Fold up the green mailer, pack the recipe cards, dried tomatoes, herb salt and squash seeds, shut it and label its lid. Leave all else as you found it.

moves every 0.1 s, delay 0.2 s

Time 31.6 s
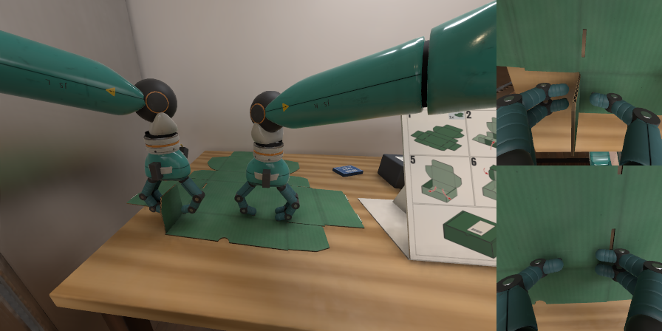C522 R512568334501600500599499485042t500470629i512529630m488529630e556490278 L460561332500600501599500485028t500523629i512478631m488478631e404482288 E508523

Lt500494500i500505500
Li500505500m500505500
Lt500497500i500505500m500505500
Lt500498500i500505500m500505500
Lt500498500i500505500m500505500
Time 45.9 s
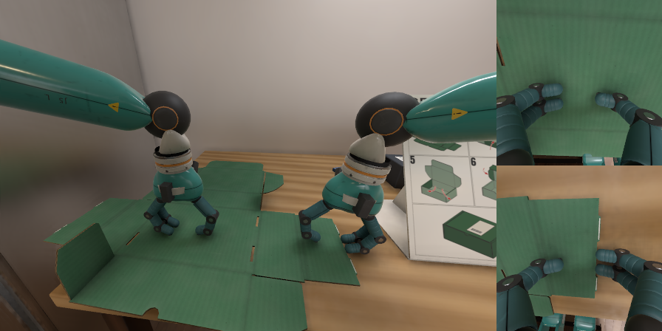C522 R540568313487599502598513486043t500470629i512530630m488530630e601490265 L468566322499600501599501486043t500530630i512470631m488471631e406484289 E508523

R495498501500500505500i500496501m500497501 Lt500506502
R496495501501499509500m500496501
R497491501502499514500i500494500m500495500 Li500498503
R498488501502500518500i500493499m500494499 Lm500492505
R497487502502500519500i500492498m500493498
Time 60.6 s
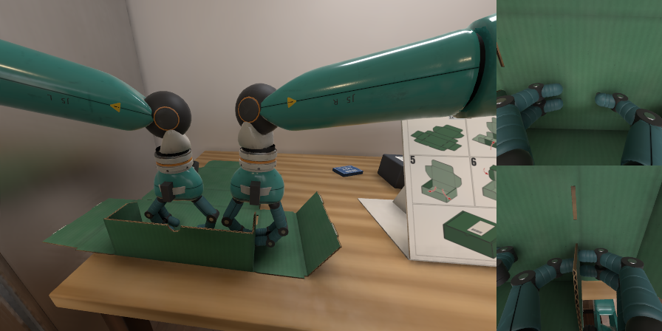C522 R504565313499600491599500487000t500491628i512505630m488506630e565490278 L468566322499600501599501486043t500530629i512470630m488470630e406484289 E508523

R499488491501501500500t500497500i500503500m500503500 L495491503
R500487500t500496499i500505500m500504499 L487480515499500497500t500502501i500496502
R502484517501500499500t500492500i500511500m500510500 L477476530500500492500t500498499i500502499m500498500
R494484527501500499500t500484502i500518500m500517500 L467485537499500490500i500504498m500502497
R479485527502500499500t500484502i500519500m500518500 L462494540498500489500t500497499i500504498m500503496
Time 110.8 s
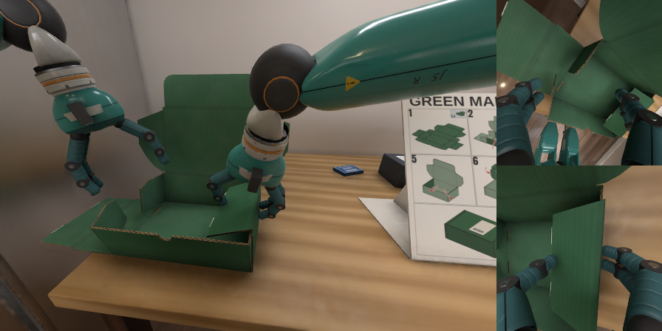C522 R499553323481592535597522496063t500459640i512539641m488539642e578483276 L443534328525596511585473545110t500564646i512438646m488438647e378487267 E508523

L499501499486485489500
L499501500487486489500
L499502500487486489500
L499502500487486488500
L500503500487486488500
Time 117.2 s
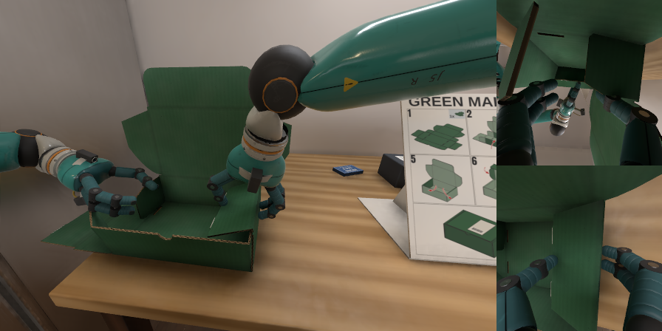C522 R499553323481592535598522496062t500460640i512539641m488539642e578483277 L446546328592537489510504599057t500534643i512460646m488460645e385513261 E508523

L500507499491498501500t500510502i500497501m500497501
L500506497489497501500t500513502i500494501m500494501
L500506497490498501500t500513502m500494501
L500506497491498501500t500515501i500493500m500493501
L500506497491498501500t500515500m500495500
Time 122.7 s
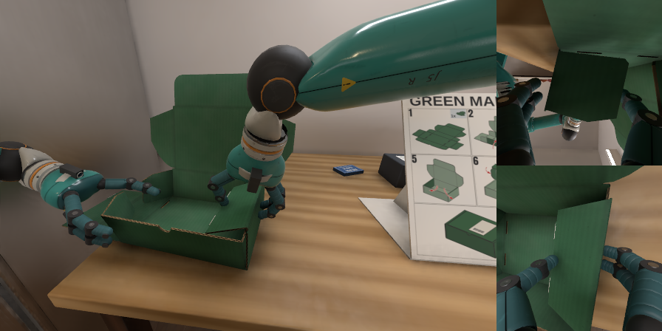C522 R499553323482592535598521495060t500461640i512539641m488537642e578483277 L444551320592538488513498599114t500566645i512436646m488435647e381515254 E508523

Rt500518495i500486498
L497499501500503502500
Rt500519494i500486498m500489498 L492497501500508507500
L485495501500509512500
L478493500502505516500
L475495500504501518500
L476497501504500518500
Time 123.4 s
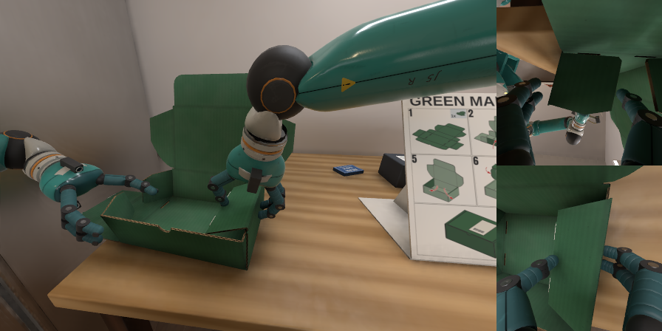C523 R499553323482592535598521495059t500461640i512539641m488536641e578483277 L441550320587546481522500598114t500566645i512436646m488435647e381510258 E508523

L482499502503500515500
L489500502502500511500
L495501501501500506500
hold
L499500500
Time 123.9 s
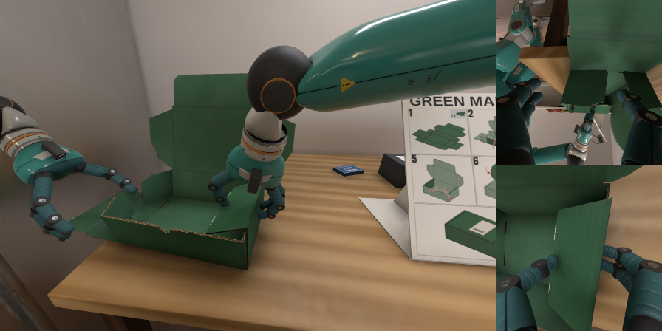C522 R499553323482592535598520495059t500461640i512539641m488536641e577483277 L430549321569570484523500597114t500566645i512436646m488435647e375500257 E508523

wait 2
Lt500502500i500498500m500498500
Lt500512497i500488497m500488497
Lt500524489i500474490m500475490
Lt500529484i500468485m500468484
Lt500526483i500472484m500473484
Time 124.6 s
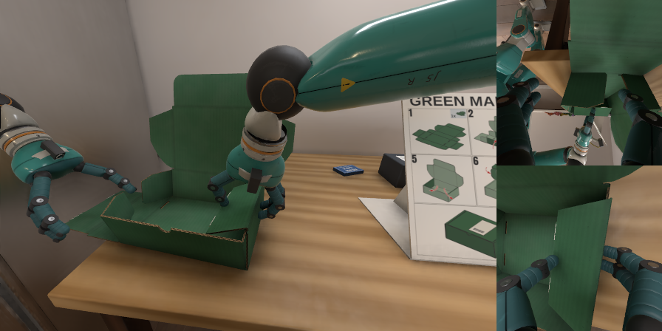C522 R499553323482592535598520495059t500461640i512539641m488536641e577483277 L429549321568572484523500597126t500572644i512430645m488429646e375499257 E508523

Lm500483489
hold
hold
Rm500490499
L502502504501501500500
L505505510501502499500
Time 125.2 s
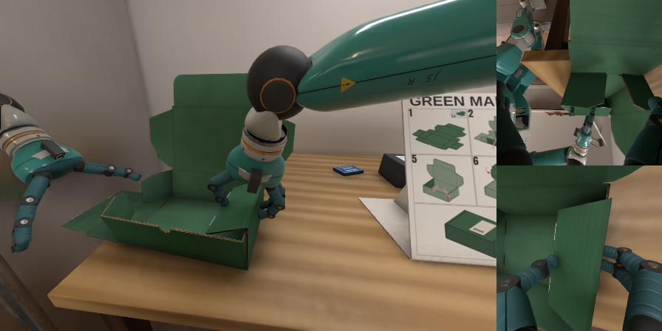C522 R499553323482592535598520495059t500461640i512539641m488536641e577483277 L429549321568572484523500597126t500602626i512398629m488397628e375499257 E508523

L508508515501502498500
L510510520501501497500
L511511522501501495500
L512509523500501494500
L513508519499501493500
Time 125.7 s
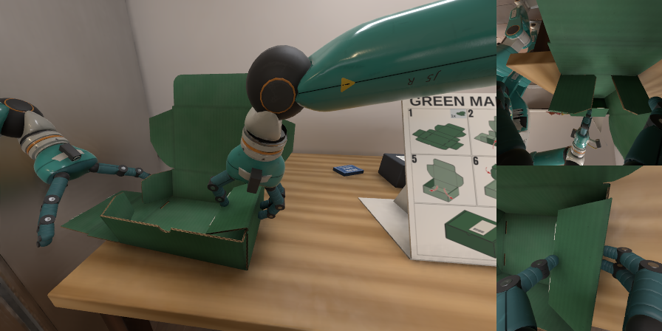C522 R499553323483592535598520495059t500461640i512539641m488536641e577483277 L432552327570570483525498597126t500602626i512398629m488397628e381502263 E508523

L515508512498500492500
L515507505498499492500
R500502499 L513505501498500493500
L508504499499500495500
hold
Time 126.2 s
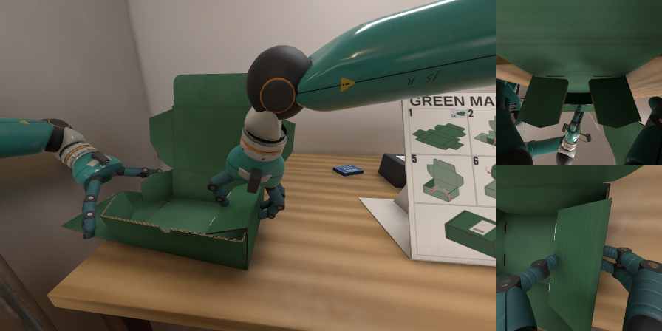C523 R499553323483592535598520495059t500461640i512539641m488536641e577483277 L440556335579558481525496597126t500602626i512398629m488397628e394507273 E508523

hold
L500500500
hold
L503501499
L507502497500500501500
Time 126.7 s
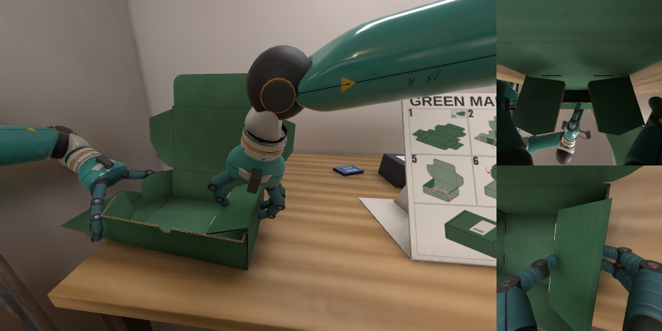C523 R499553323482592535598520495059t500461640i512539641m488536641e577483277 L442557335582555481525496597126t500602626i512398629m488397628e396509274 E508523

L511502496
L513503496500500501500
L513502497
L511501498
L509501499m500502502
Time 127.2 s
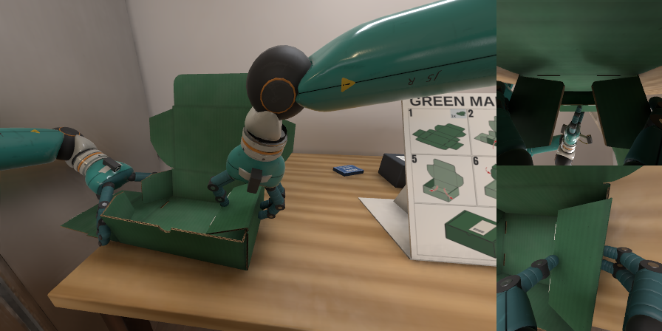C522 R499553323483592535598520495059t500461640i512539641m488537641e578483277 L447558333581556481526496597126t500602626i512398629m488396627e395510272 E508523

Lt500499500m500503503
Lm500505504
Lt500496503i500502502m500507506
Li500503503
L503500501
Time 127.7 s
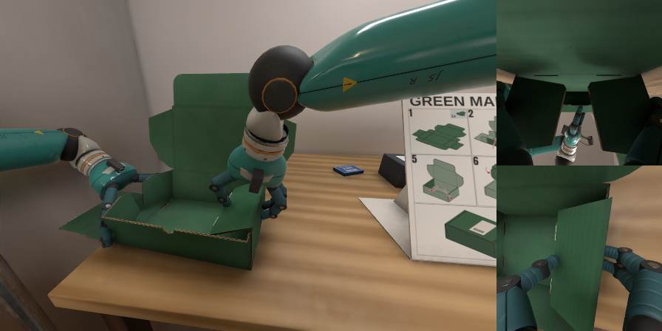C522 R500553323483592535598520495059t500463640i512539641m488538642e578483277 L448558333581556480526497596126t500602626i512398629m488395626e395511272 E508523

Lt500497503
L503499501
Li500501500
L502500501
L502500501
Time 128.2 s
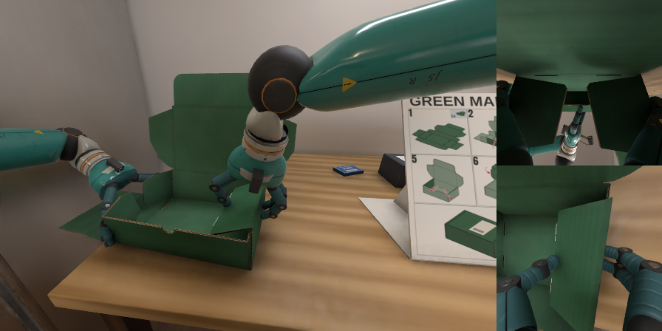C522 R500553323483592535598519495059t500463640i512539641m488538642e578483277 L448558333581556480526497596126t500601626i512401631m488395626e395510272 E508523

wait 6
L504500500
R496502499 L506499499
R496501499 L507499499
L508500499
R495501499i500483498m500486498 L510500499
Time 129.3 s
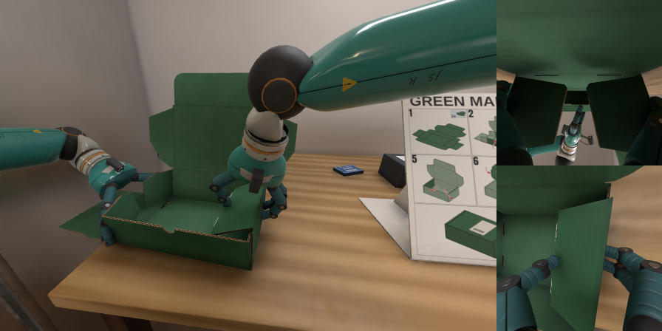C522 R500553323483592535598519495059t500463639i512540641m488538642e578483277 L449558333581556480526497596126t500601626i512402631m488395626e395510271 E508523

L510500499
R493501499 L510500499
L511500499
hold
Rt500513496i500480498m500483498
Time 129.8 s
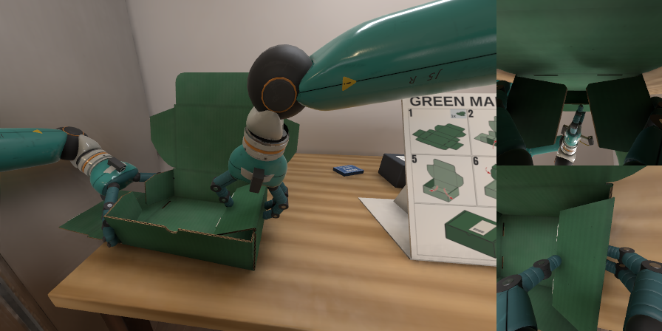C522 R500553323484593535598519495059t500466639i512542641m488540642e578483277 L450558332581556480526497597126t500602626i512402631m488395626e395511271 E508523

hold
hold
hold
hold
hold
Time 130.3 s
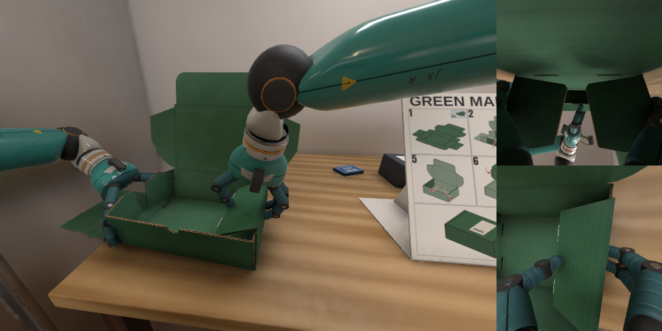C522 R501553323485593535598518495058t500467639i512542641m488541642e578483277 L450558332581556480526497597126t500602626i512402631m488395626e394511271 E508523

Rt500506499i500483497m500485497
Rt500504500
Ri500484497m500486497
Rt500503500m500486498
Rt500502500i500485498m500487498
Rt500501500i500486498
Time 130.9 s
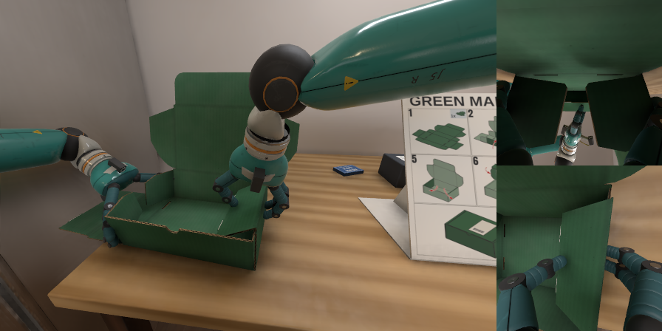C522 R501553323484592535598519494051t500473638i512542641m488540641e578483277 L450558332581556480526497597126t500602626i512402631m488395626e394511271 E508523

Rm500488498
Rt500500501
Rt500499501i500487499m500488499
Rm500489499
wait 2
Ri500487499 Lt500498502m500503503
Lt500499500m500500501
Lt500501500i500499500
Lt500500501m500502502
Rt500501500 Lt500496503i500504503m500512510
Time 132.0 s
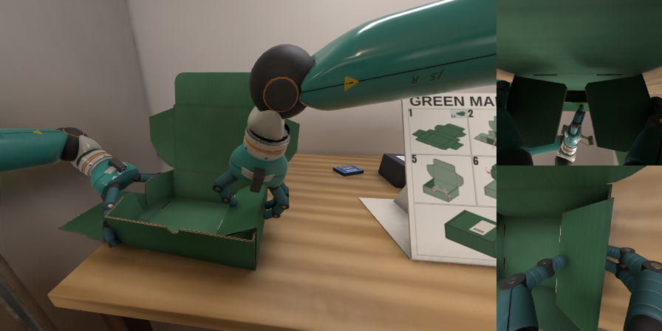C522 R500553323484592535598520494052t500472638i512542641m488541641e578483277 L450558332581555481526497597126t500602625i512401631m488393624e394511271 E508523

hold
Lm500510509
Rm500488499 Li500502501m500505504
hold
hold
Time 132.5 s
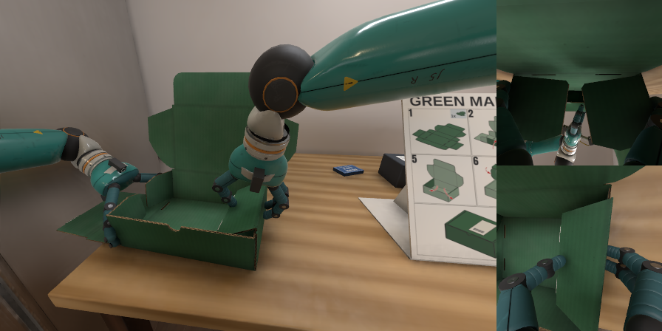C522 R500553323484592535598519494053t500472639i512542641m488541641e578483277 L450558332581556480526497597126t500601626i512403632m488396627e395511271 E508523

hold
hold
Lt500497503i500502502m500503503
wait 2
L510501499t500498502i500502501m500502502
L512501499t500499500i500501500m500501501
L514502498t500500499i500499500
R492501499i500486499 L515502498
L516502498
L516502498t500500501i500503502m500506505
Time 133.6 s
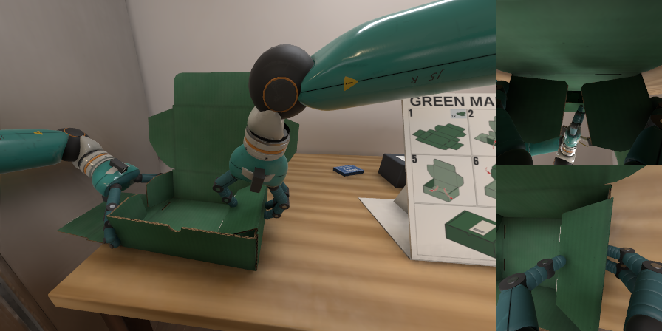C522 R501553323484592535598519494053t500472639i512543641m488542641e578483277 L451558332581556481525497597126t500601626i512401631m488392624e395511270 E508523

Rt500501499i500484498m500485498 Lt500496504i500502501m500509508
hold
Rt500502499
hold
hold
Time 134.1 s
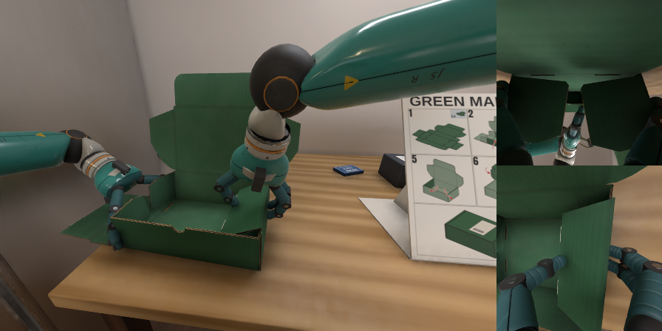C522 R501553323485593535598518494055t500473638i512545641m488544641e578483277 L452559332581555481525497597126t500602626i512401631m488393625e395512270 E508523

Rt500501500
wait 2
R490500498500498506500 L509500499
R491499498501498509500 L506499500
R492497498502498513500m500484499 L502498501
R493496498503499515500i500484499m500485499 L498497502
R495496498503499516500i500486499 L497496503
R497495498503499516500i500489499m500489499 L497496503
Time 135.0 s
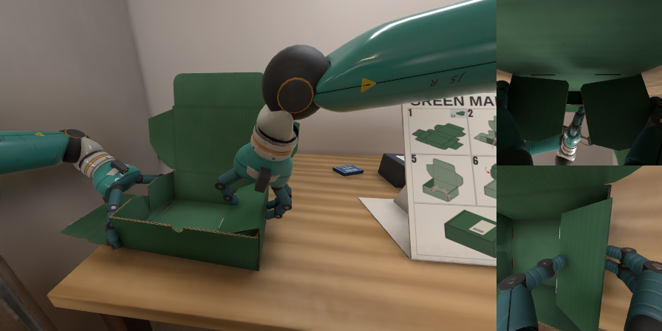C523 R501552323476590536596527495053t500472638i512543641m488542641e583484275 L451558332581555481525497597126t500601626i512401631m488394626e394512270 E508523

R498495499503499515500i500491499m500491499 L497497502
R499495499502499513500t500499499i500495498m500495498 L497498502
R498497498501499508500t500495500i500499499m500498499 L497499501m500506505
R498499499t500493500i500501499m500500499 L498499501
Rm500499499 L498499501
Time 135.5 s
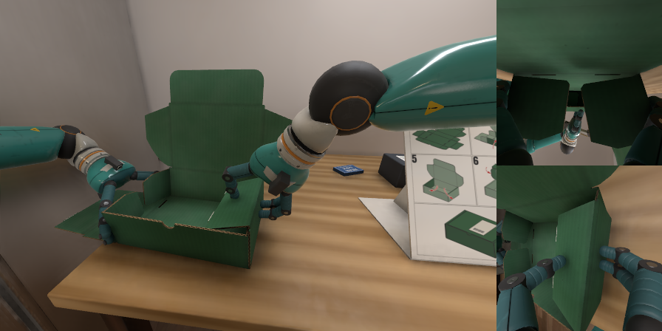C523 R501550323455580540586550497047t500472638i512536641m488536641e594490268 L448557333581556480526496596126t500599627i512401631m488395626e394510271 E508523

Rt500497500 L499498501m500504503
L499499501i500501501m500504503
Rt500501499i500499499 L499499501t500497502
Ri500497498m500499499
Ri500496498m500501499
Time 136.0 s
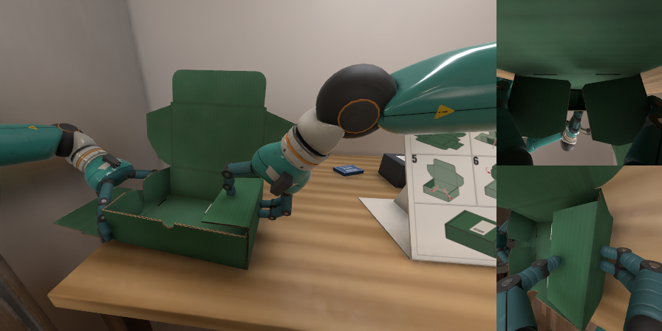C523 R500549322452578540585553498055t500465638i512537640m488537640e595491268 L447556333581556481526496597126t500599628i512401631m488398628e394509271 E508523

hold
Rt500500499i500498499m500500499
Rt500499500i500501500m500497499
Rt500498500m500498499
hold
Rt500498500
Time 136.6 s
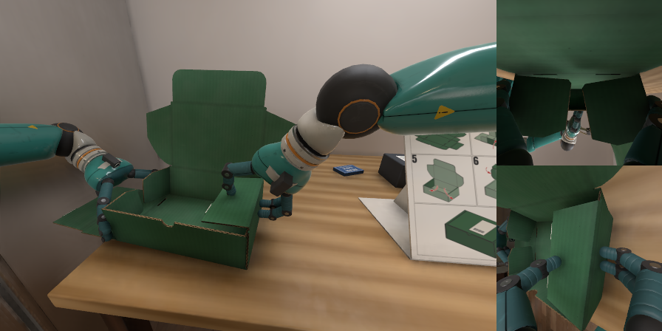C523 R500549322452578540585553498054t500465637i512536638m488537638e595491268 L447556333581556480526497597126t500598629i512402632m488398629e394509272 E508523

Ri500499499 L500500500
R500501499i500500499
Rm500500499
Rt500499500
hold
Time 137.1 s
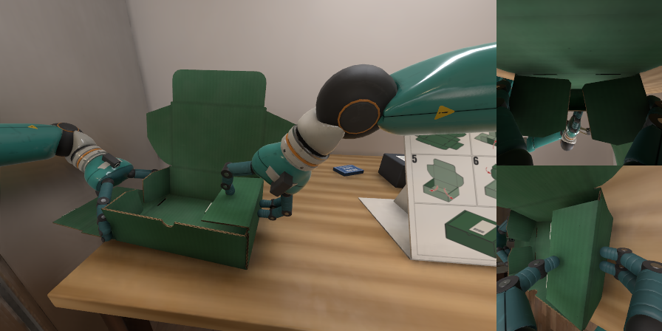C523 R500550322452578540585553498056t500463637i512536638m488537638e595491268 L447556333581556480526497597126t500598629i512402632m488398629e394509272 E508523

hold
Lt500499501m500501501
L501501500t500501500i500501500m500500501
L500500500i500502500m500501500
L499500500i500503501m500501501
L498499500i500504502
L499499501i500505503
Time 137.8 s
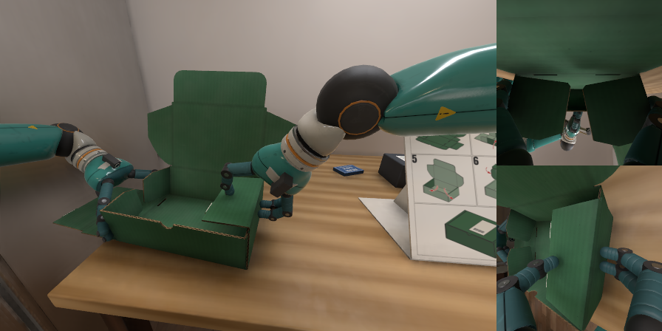C523 R500550322452578540585553498057t500462637i512537637m488537637e595491268 L447556333581556481526497597126t500600628i512404633m488396627e394509271 E508523

L499499501i500501500
L499499500t500497502i500501501m500505504
Rm500500501 L499499500t500494504i500503502m500507505
L499499501t500492506i500505504m500508507
L499499501i500506503m500506505
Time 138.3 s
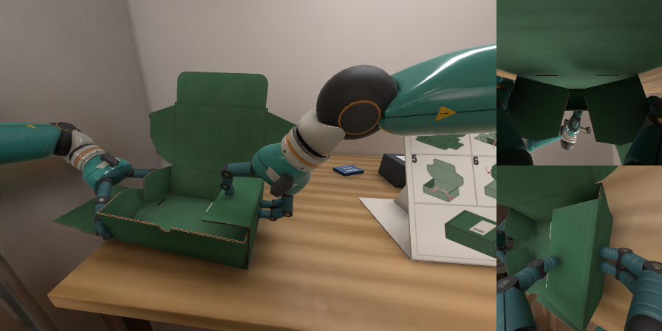C523 R500550322452578540585553498058t500462637i512537637m488537637e595491268 L446555333581556481526496597126t500600628i512406633m488396628e394509272 E508523

Lt500494505i500505503m500506505
Rm500499500 Lt500494504i500506503m500509506
L500500500i500503502
Lt500497502i500501500
Lt500499501i500499499m500507505
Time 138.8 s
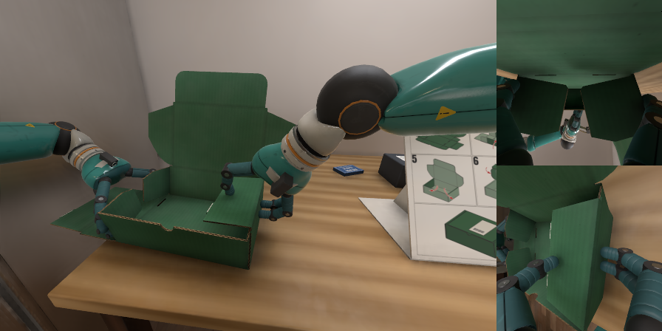C523 R500550322452578540585553498058t500462637i512537637m488538638e595491268 L445555334581556481526496597126t500595632i512412637m488399630e394509272 E508523

Lm500506504
Li500501500m500505504
R498501500500500496500 L501503500i500501500
R497503501499500492500 L501506500
R496504501498500490500 L500507500
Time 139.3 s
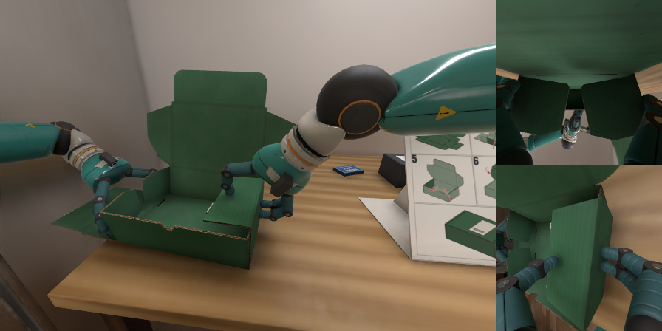C523 R500550322453579540585552498058t500462637i512537637m488537638e595491268 L445555333581556480526496596126t500595631i512412637m488400630e394509272 E508523

R496505501497500488500 L501507500
R496505501497500486500 L501504500
R496505501497500486500 Lt500499501m500505504
R497504500498500490500 Lt500499500m500502501
R498504500498500493500 Lt500501499i500499499m500499499
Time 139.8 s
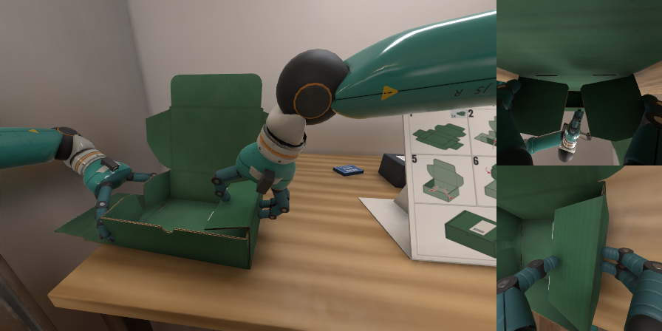C522 R499552322471589536595532496059t500462637i512538637m488537638e585487273 L445558334581556481526496597126t500595631i512413637m488400630e395510272 E508523

Lt500502498i500497499m500498499
L500500501t500504497i500495498
L495496501t500504496i500494497
L489493501499498501500i500496498
L484490502498498501500t500503498i500493496
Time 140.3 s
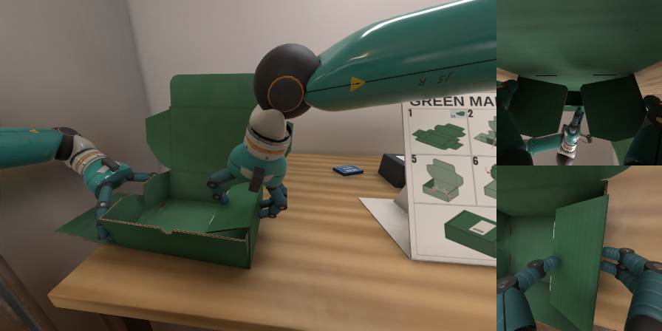C522 R499552322479591535597524496059t500462637i512539637m488538638e579484276 L445558334581556481526496597126t500598629i512409635m488397628e395510272 E508523

L483490502498498500500t500502499i500492496
L484490502499498500500i500493496
L488492501499498500500
L493495501499499500500i500499499
L497498500i500499499
